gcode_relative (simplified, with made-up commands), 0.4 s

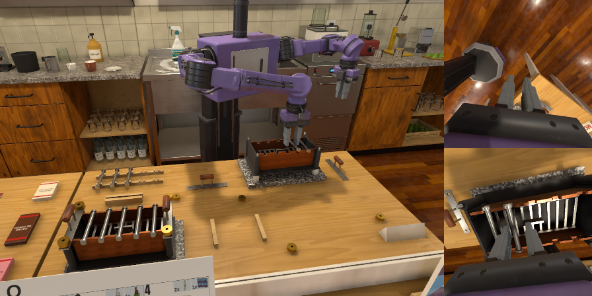R 459 -46 130, 0 -1 -100, -38 -93 0, 30. L 371 332 212, 0 0 -100, 100 6 0, 18. Base. Camera 1112 -771 636, -73 47 -49, 54 84 0

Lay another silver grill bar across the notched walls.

T1 G91 G1 X-26.6 Y-87.1 Z12.0 A0.1 B0.1 C-0.3 S29.7
